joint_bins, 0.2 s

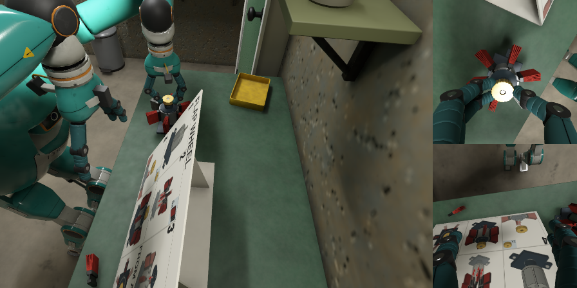R joints 152 74 -83 109 127 -102 -19, 411 -157 219, 0 0 -100, 0 100 0, 126, tips 0 -75 146, 12 74 147, -12 74 147. L joints 132 64 -73 109 -69 96 -80, 457 108 116, 1 -1 -100, -92 -40 0, 23, tips 0 19 144, 12 -21 146, -12 -22 146. Torso joints 344. Base. Camera 644 -435 591, -4 64 -77, 99 13 6

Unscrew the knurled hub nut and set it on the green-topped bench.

127 128 128 128 128 129 128 255 128 128 128 128 128 128 128 128 128 135 128 117 127 131 123 208 17 128 129 129 128 128 128 128 127 129 129 128 128 128
